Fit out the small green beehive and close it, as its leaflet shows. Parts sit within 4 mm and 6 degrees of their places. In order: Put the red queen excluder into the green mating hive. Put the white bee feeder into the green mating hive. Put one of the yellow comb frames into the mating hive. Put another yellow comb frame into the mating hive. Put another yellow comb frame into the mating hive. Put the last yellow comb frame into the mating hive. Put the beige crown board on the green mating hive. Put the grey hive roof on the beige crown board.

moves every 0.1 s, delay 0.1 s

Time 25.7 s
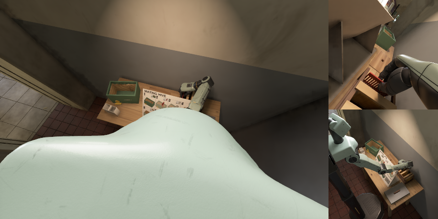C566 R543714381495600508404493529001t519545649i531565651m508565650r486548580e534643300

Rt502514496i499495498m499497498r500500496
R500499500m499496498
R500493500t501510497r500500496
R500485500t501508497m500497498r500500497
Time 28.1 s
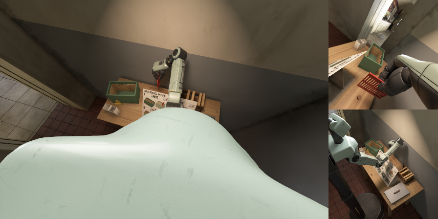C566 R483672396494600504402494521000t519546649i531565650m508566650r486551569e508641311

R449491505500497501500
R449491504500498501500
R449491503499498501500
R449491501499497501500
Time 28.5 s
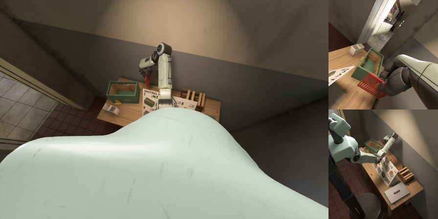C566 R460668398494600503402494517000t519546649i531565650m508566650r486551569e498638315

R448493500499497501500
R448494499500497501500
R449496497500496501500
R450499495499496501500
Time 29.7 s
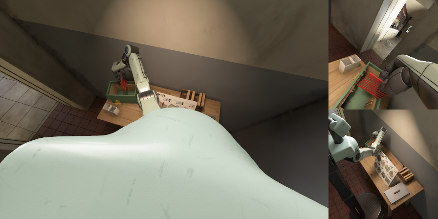C566 R416675395494600498400494504000t519546649i531565650m508566650r486551569e478629319

R500502500
R500501500
hold
hold
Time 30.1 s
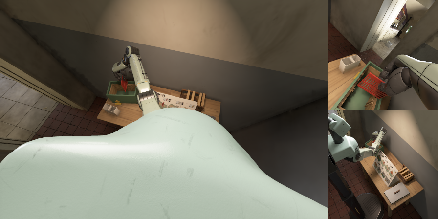C566 R416677395493600498400494504000t519546649i531565650m508566650r486551569e478630319

R501506499500501501500
R501513498500502501500
R501516498500502501500
R501515498500502501500
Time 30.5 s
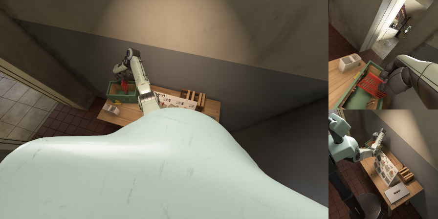C566 R416681395492600498401492507000t519546649i531565650m508566650r486551569e479631318

R502512499
R501508500
R500506500
R500507500
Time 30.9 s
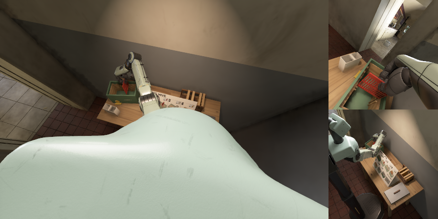C566 R417685394492600498401492508000t519546649i531565650m508566650r486551569e479632317

R500505501
R500502503
R500501503
R500502502
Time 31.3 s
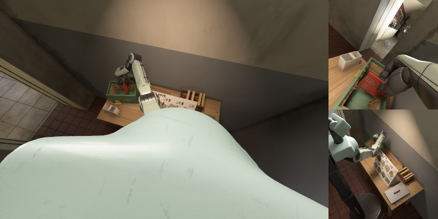C566 R417687395492600498401492508000t519546649i531565650m508566650r486551569e479631318

R500503499502500500500
R500503495505500500500
R500504492506500499500
R500504493506500499500
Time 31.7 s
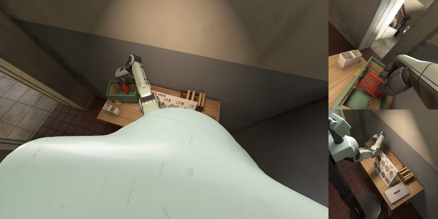C566 R417689394492600503401492507000t519546649i531565650m508566650r486551569e480636313

R500503495
hold
R500501500
R500501500
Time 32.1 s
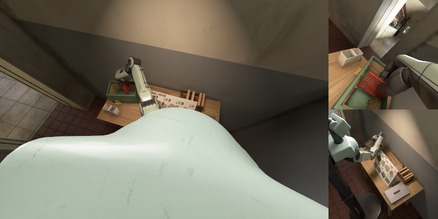C566 R417690393492600506401492507000t519546649i531565650m508566650r486551569e480638311

hold
hold
R500501499500500501500
R500502499
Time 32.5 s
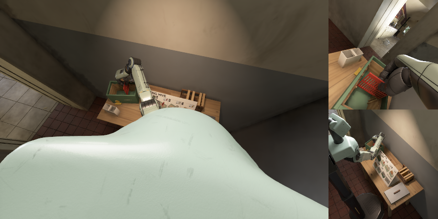C566 R416690393492599506401491507000t519546649i531565650m508566650r486551569e480638311

R500503500
R500503500
R500504500
R500504500
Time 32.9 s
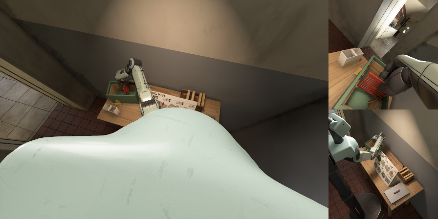C566 R417692393492599506401491507000t519546649i531565650m508566650r486551569e480638311

hold
hold
hold
R500505499
R500512499
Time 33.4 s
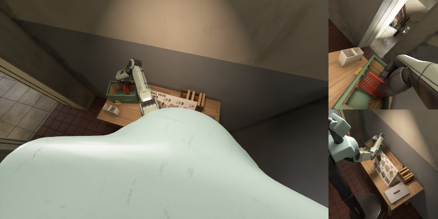C566 R416692393492599506401491507000t519546649i531565650m508566650r486551569e480638311

R500518500
R500521500
R500523500
R500524500
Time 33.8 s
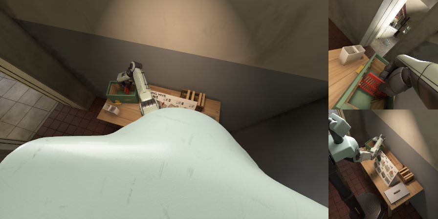C566 R416701392492599506401491507000t519546649i531565650m508566650r486551569e480637312

R501523500
R501522500
R500517500
R500512500
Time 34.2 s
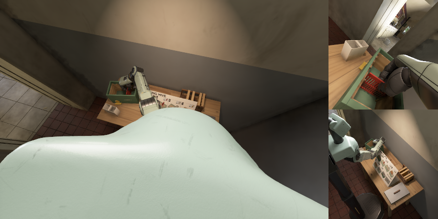C566 R417711393492599506401491507000t519546649i531565650m508566650r486551569e480635314

R500507500
R500503500
R500501500
Rt500506498
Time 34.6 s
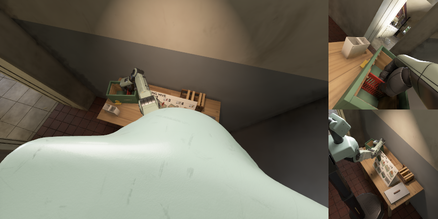C566 R416714393492599506401491507000t519546649i531565650m508566650r486551569e479635314

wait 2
R500501500t500503499i500499499m500498499
Rt501500500i500501500m500500501
Rt500499500m500501500
Ri500501500m500501500
Rt500499500i500501500m500501499
Rt500499500i500502500m500502500
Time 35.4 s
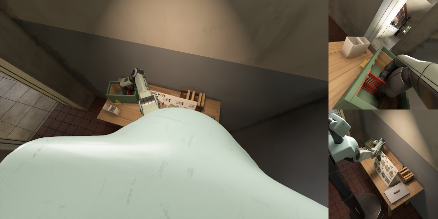C566 R416714393492599506401491507003t519544649i531567650m508568650r486551569e479635314

Rt500495500i500505500m500505500r500500501
R500499500i500506500m500505500r500498505
Rm500503500r500498507
Rr500498508
R500499500
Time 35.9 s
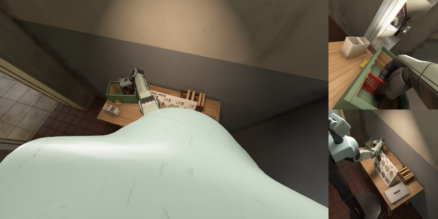C566 R416714393492599506401491507013t519540649i531573650m508573650r486549574e479635314

R500492500r500500504
R500484500
R500475500
R500469499t500498500i500501500m500501500
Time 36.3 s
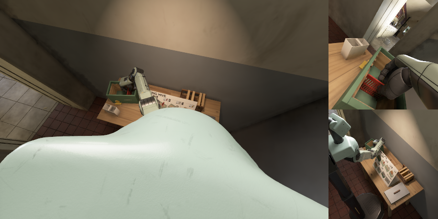C566 R416709393492599506401491507014t519540649i531573650m508573650r486548579e480637312

R498468497501501500500t500495500i500505500m500505500
R494471492501502500500t500494500i500506500m500506500
R487475482501503500500
R480477474503504499500
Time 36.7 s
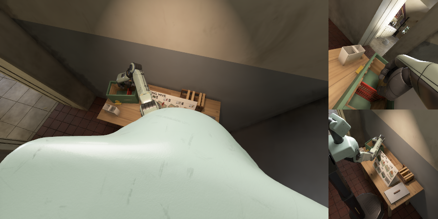C566 R414695390491599508401491509024t519535649i531578650m508578650r486549580e480642306

R475482465504506499500
R470487459504506500500
R468493456504506500500
R468499455504507499500
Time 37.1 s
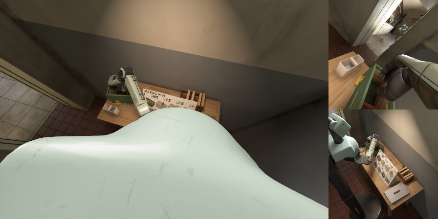C566 R403688375493599515402491517026t519534649i531579650m508579650r486549580e478651290

R468506455504507499500
R468512456504507499500
R470518461505507499500
R474524466505506499500
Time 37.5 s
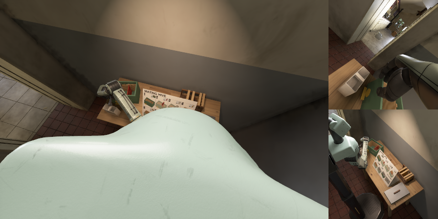C566 R389691356497598522404491528026t519534649i531579650m508579650r486549580e477656275

R481526476504505499500
R488526487503504500500
R494521496
R499515500500500500500
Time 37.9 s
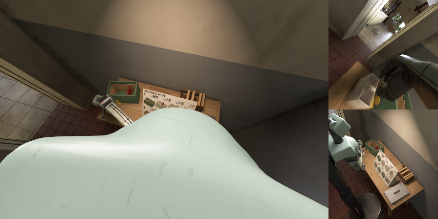C566 R381702347501596527406491534026t519534649i531579650m508579650r486549580e476657270

R501509502500500500500
R500505501
hold
R500501500
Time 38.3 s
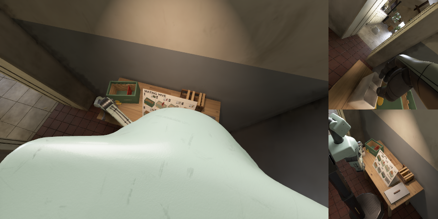C566 R381706347501596528407491534026t519534649i531579650m508579650r486549580e476657270

hold
hold
hold
R500505502
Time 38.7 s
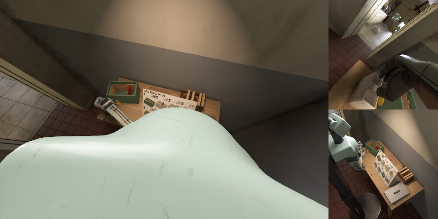C566 R381706347501596528407491534026t519534649i531579650m508579650r486549580e476657270

R500511503
R500513504
R500512504
R500510503
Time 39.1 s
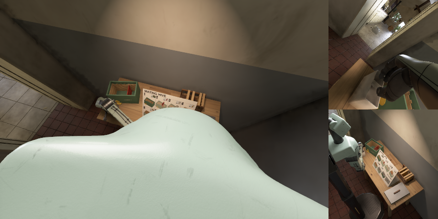C566 R381711349501596527407491534026t519534649i531579650m508579650r486549580e476657271

R500509502500499500500
R500508501
R500507500500500500500t501502500i500497500m500499500
R500508500t501506500i500494500m500495500
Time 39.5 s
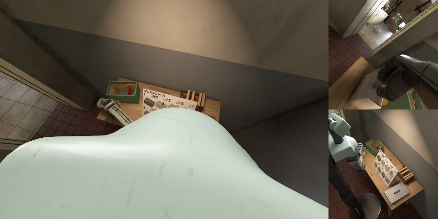C566 R381715350501596527406491534025t519534649i531578650m508579650r486549580e475657271

R500507500i500494500
R500504500t500505500i500493500m500495500
Rt500504500i500493500m500495500
Rt500504500i500493499m500495500
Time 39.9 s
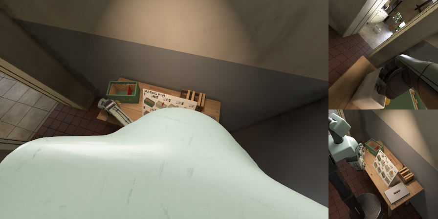C566 R381717350501596527406491534012t520540649i531571651m508572650r486549580e475657272

Rt500499500i499499499m500495500
Rt500503499i499497499m500499500
Rt500507498i499495499m499499499r500500499
Rt501512497i499493499m499497498r500500496
Rt501512497i499494498
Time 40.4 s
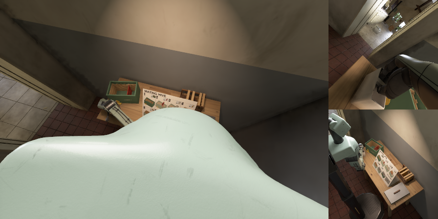C566 R381717350501596527406491534010t519540649i531569651m508570650r486549579e475657272

R500499500t501512497i499493498m500496498r500500496
R500493500r500500497
R500484500500501500500r500500497
R502473498500504500500m500495498r500501497
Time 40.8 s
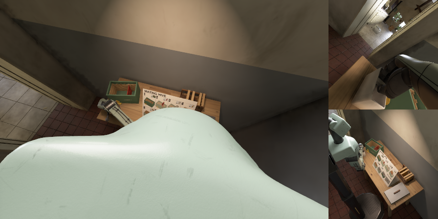C566 R381715349501596527406491534009t519541649i531568651m508570650r486549574e476657271

R506465496500508500500
R511457496500513499500r500501497
R516453498499516499500
R520454503499518499500r500501497
